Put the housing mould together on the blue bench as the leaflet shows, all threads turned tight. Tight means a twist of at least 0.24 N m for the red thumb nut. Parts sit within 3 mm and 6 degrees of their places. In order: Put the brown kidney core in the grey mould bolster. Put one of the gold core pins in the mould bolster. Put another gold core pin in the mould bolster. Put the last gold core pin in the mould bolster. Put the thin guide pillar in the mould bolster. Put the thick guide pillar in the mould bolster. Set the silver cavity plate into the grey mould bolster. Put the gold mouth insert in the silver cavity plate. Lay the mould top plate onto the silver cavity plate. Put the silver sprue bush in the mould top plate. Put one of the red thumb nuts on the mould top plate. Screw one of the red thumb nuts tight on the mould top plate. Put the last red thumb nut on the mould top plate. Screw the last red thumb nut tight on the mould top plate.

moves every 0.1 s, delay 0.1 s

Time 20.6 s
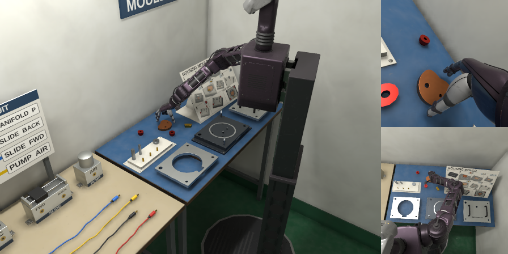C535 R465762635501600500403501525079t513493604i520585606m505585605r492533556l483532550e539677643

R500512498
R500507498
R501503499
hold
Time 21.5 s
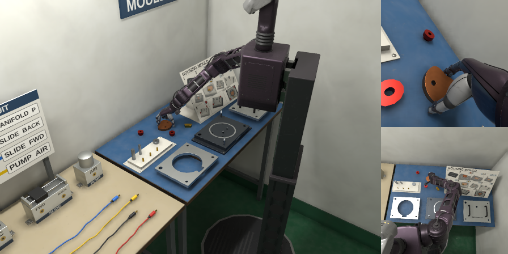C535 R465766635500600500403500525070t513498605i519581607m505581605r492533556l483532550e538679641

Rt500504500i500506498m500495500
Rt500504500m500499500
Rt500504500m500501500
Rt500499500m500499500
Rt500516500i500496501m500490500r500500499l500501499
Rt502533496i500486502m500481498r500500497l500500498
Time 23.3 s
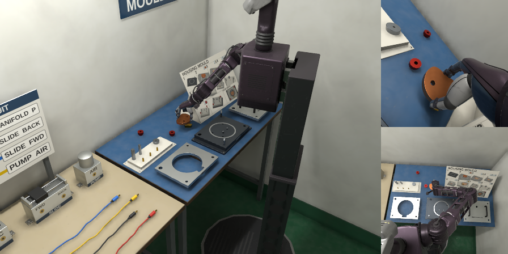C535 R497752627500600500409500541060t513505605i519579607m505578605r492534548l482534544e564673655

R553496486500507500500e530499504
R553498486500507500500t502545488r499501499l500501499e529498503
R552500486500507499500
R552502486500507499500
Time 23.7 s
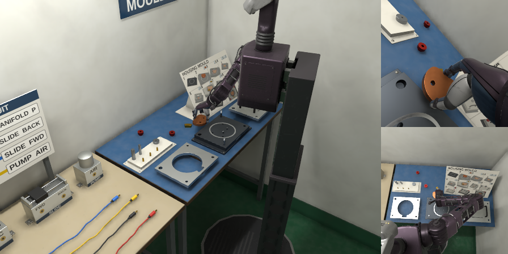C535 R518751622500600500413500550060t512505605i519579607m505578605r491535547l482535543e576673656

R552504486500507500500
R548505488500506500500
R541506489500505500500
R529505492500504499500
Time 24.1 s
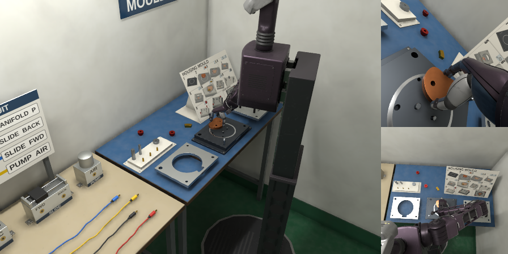C535 R538753617499600500418499557060t512505605i519578607m505577605r491535547l482535543e586675655

R519504494500503499500
R509502497
hold
hold
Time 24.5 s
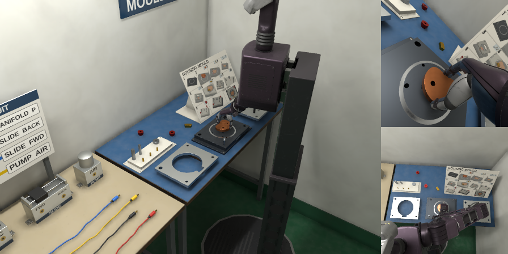C535 R543755616500600500420500560060t512505605i519578607m505577605r491535547l482535543e588676654

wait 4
R499499499t505545487i500484501r500501500
hold
hold
hold
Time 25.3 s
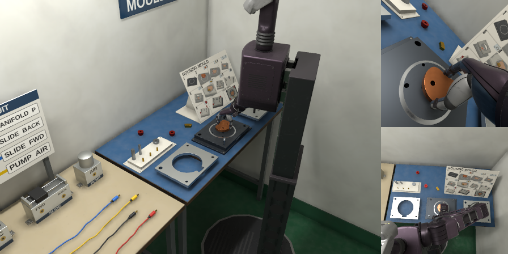C535 R543755616500600500420500560060t513505605i519578607m505577605r491536547l482535543e588676654

hold
Re509502497
Re518504494
Re521504493
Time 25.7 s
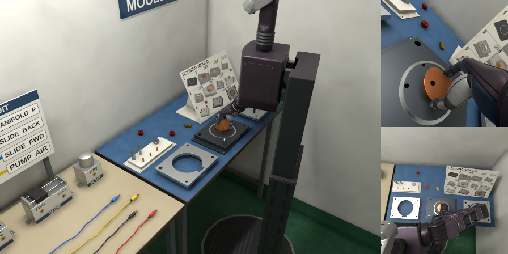C535 R543755616500600500420500560060t513505605i519579607m505577605r491536547l482535543e591677653

Re521504492
Re521505490
R499498498e520505490
Re520505489
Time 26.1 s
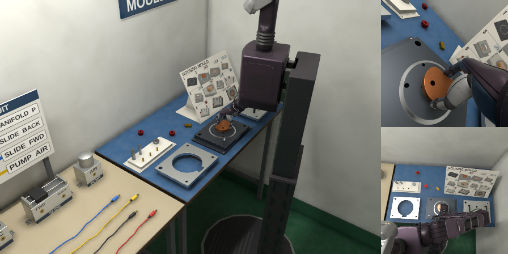C535 R543755616501600500420500560060t513505605i519579607m505577605r491536547l482535543e597679650

Re520506488
Re521506486
Re522507485
Re523507482
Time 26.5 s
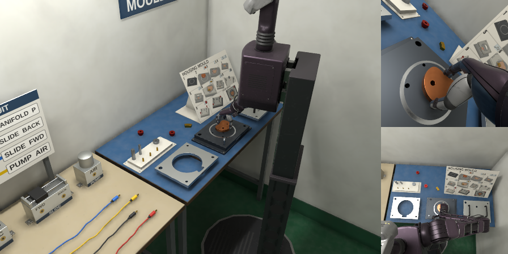C535 R543755616500600500420501559060t513505605i519579607m505577605r491536547l482535543e608682643

Re523509479
Re524509476
Rt502545487i501484501e519507480
hold
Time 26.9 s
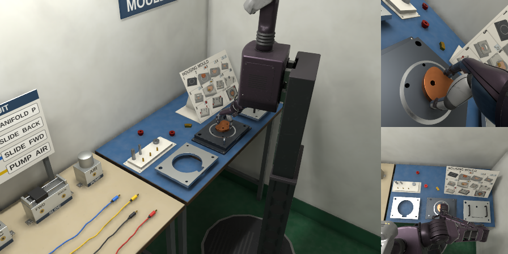C535 R543755616500600500420500559060t513505605i519578607m505577605r491536547l482535543e617686634

hold
R499498500
hold
hold
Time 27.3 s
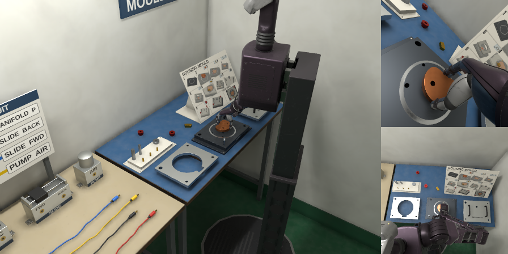C535 R543755616500600500420500559060t512505605i520578607m506577605r491536547l482535543e617686633

R499498498500501501500
R499498497499501501500
R500499497498501501500t505545487i500485501
R500498496498501502500
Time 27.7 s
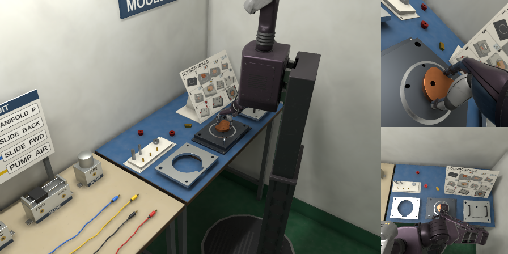C535 R543755615499600498420500560060t512505605i520578607m506577605r491536547l482535543e618686633

R500499495498501502500
R499499495498501502500
R499502497498501502500
R499503498
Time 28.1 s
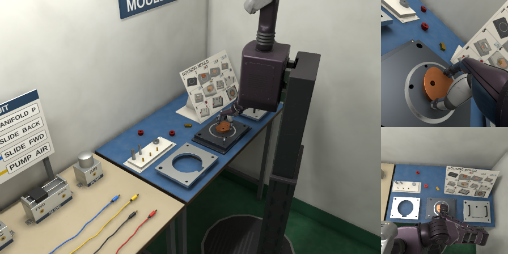C535 R543756614496600495421500562060t512505605i520578607m506577605r491536547l482535543e619686632

R500505499
R499506499
R499505499
R499503499
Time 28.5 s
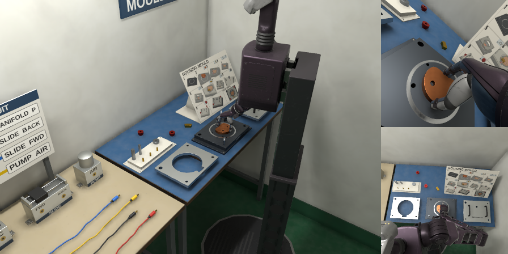C535 R543758614496600495421500562060t512505605i520578607m506577605r491536547l482535543e619687631

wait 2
R499502499t503529496i500491501m499485498
Rt500505500i500499500m500497500
Rt500498500i500502500m500502500
R500501499t500497499m500504500
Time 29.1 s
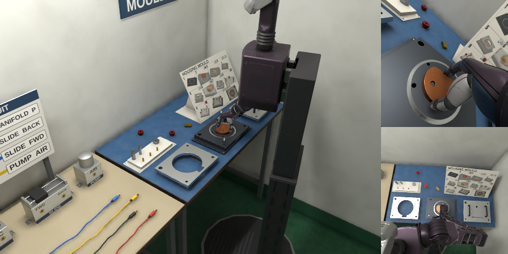C535 R543759614495600495421499562064t512502605i519579607m506578605r491536547l482535543e619688631

Rt500492499i500503499m500508500r500499501l500499501
Rt501485497i501507498m500511499r500498503
Rt501490499i501509497m500507500r500499505l500498504
Rt500497500i501511497m499500500l500499503
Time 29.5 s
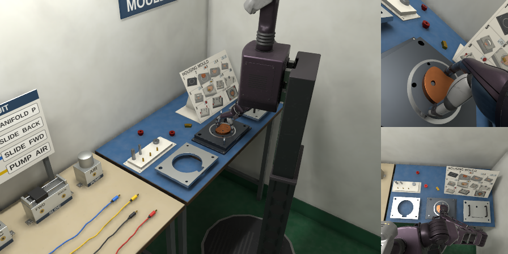C535 R543759614496600495421499562080t513489603i520584606m506589605r492534550l482534544e619688630

R499499499t500503501i500506498r500500502
R499495499t500503501m500497500r500500502l501500501
R499490500t500502501l501500501
R499486500i500499500r500500502l500500501
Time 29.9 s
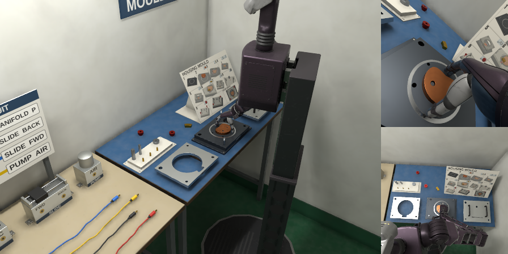C535 R543757614496600495421500562080t513492604i520590604m505586605r492534553l482533547e619687631

R499485499i500497501r500500502l500500501
R499487499i500496501l500500501
R499491499l500500501
Rr500500501l500500501
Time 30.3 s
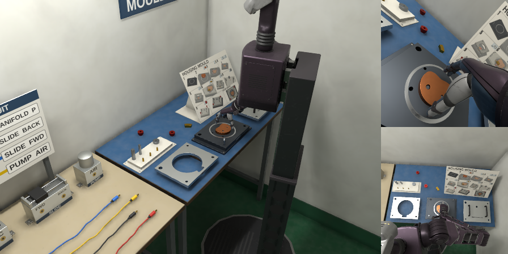C535 R543752614496600495421500562080t512493604i520586605m506586605r492534555l482533548e619685633

Rl500500501
hold
Rl501500501
hold
Ri498501500m499490499
Rt500498499i496503499m498471492
Rt500497499i494503499m499457473
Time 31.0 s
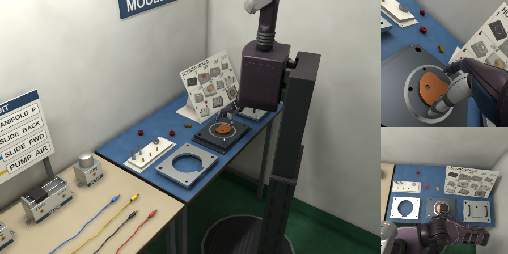C535 R543752614496600495421500562077t513493604i519586605m505579605r492534556l482533550e619685633

Rt500497499i495502499m501464462
Rm501481468
hold
Rm500499494
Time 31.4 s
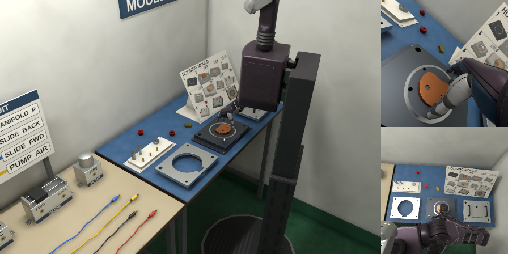C535 R543752614496600495421500562060t512490603i513589604m505537566r492534556l482533550e619685633

hold
R497498501t500514501i499492501
R492494503500501500500t500516501i499488501
R482491508500502499500t500514501i500488501
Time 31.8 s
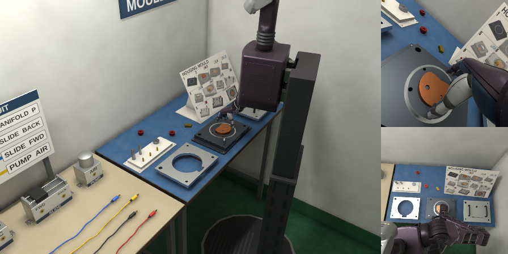C535 R543751614496600495421500562056t512493604i513587605m505537563r492534556l482533550e619685633

R468490514501503499500t500512500i500492499
R457491519501503499500t500513500i500492499e469517507
R452496521501504499500t500513500i500490500e464519506
R456499520501504499500t500510500i500488500e466518503
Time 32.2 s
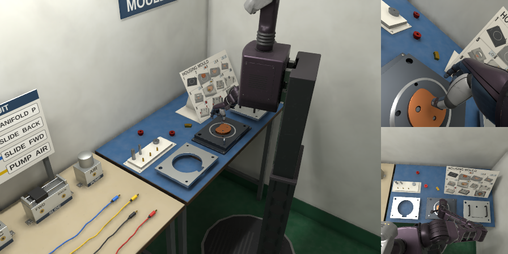C535 R529748620497600496424500565027t512514605i512571605m505537563r492534556l482533550e607691636

R466500515t500509500i500488500
R479499509500501500500t500500499i500497500
R491499503t501514496i502484496m500500498r500500499l500500499
Rt500502499i500496499m500500499r500499500l500500501
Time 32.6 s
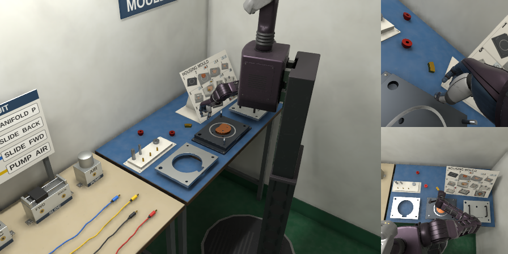C535 R518748626497600497426500567013t513522605i512560605m505537563r492534556l482533550e600695636

Rt502517495i503482495m500500498r500500498l500500499
Rt500495502i499504502m500500501r500500501l500500501
Rt500505499i500495499m500500501r500500499l500500499 B500501500
Rt499491503i498508503r500500501l500500501 B498508500
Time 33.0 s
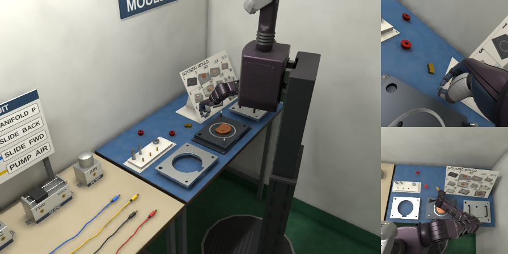C535 R517748626497600497426500567000t513530603i514550604m505537561r492534555l482533550e599695636

Ri499504501 B495519500
B491531500
B488542500
B485551500
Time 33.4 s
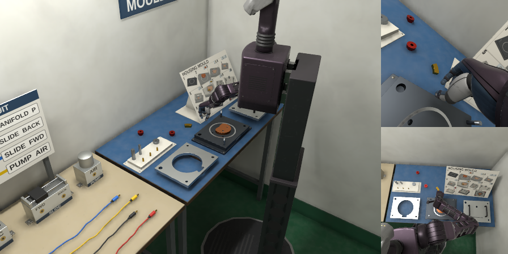C535 R516748617497600496426500567008t513524605i513554605m505537562r492534556l482533550e598696624

B483558500
B482563500
B482565500
B481566500
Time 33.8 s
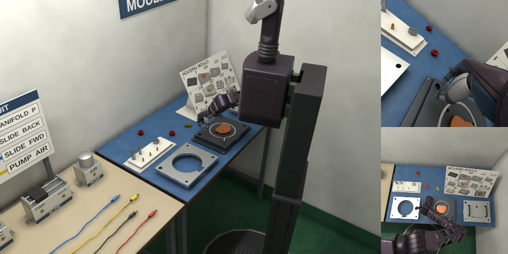C535 R514748592497600497426500567009t513524605i513554605m505537562r492534556l482533550e595695598

B482564500
B483559500
B485551500
B487543500
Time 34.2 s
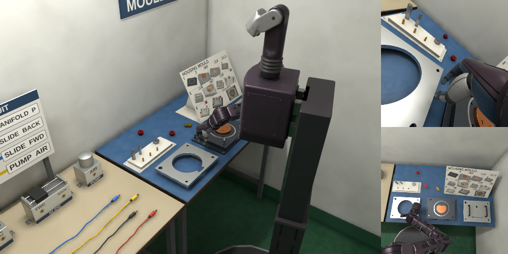C535 R511747565497600497426500567009t513524605i513554605m505537562r492534556l482533550e593695573

B491533500
B495521500
hold
hold
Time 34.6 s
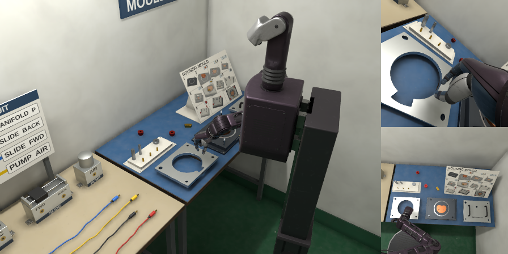C535 R510747553497600497426500567009t513524605i513554605m505537562r492534556l482533550e592695563

hold
hold
hold
hold
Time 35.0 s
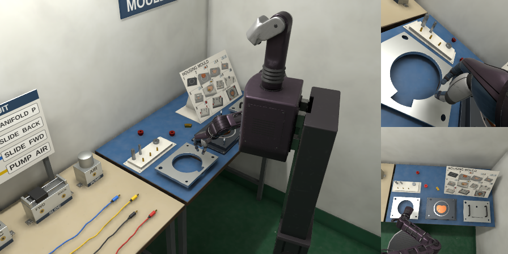C535 R510748554497600496426500567009t513524605i513554605m505537562r492534556l482533550e592695563

hold
hold
hold
R493500502
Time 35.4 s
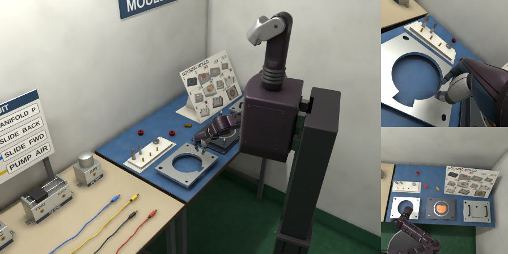C535 R510748553497600497426500567009t513524605i513554605m505537562r492534556l482533550e592695563

R486500504500501500500
R475501509501503499500
R465501515501503499500
R456499519501504499500
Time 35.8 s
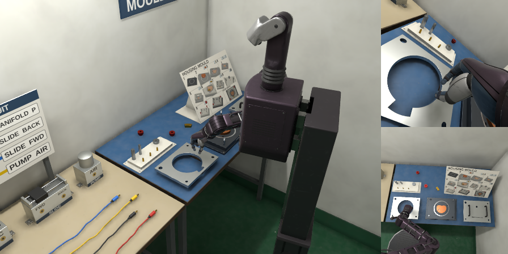C535 R503748556498600497428500569009t513524605i513554605m505537562r492534556l482533550e584699562

R450498522501504499500
R448498523501505499500
R448499524501505500500e450502497
R449503523501504500500
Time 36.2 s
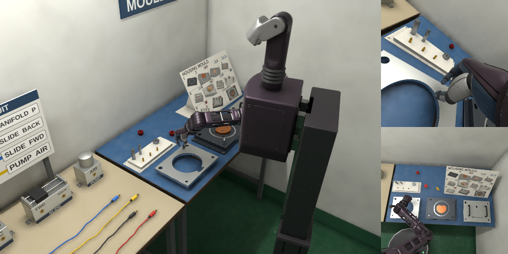C535 R483748566499600498432501574009t513524605i513554605m505537562r492534556l482533550e564702560

R451507522502504500500
R458512519501504500500
R466514516501504500500
R476514511
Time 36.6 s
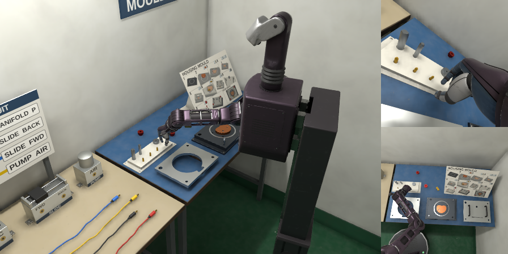C535 R464751575500600499436501577009t513524605i513554605m505537562r492534556l482533550e545701556

R485511506501502500500
R494507503
R499502500
hold
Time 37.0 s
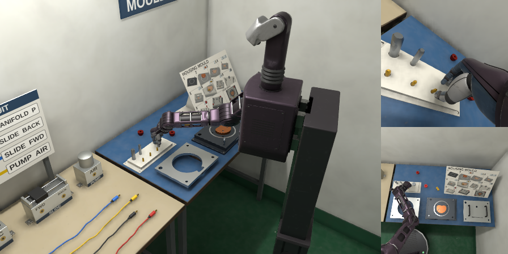C535 R458755577501600499438501579009t513524605i513554605m505537562r492534556l482533550e540700554

hold
hold
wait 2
R501499500
hold
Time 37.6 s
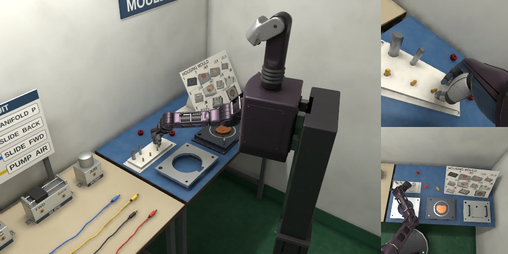C535 R458755577500600499438501579009t513524605i513554605m505537562r492534556l482533550e540700554

hold
hold
R501503498501500500500
R501507497
R501511497
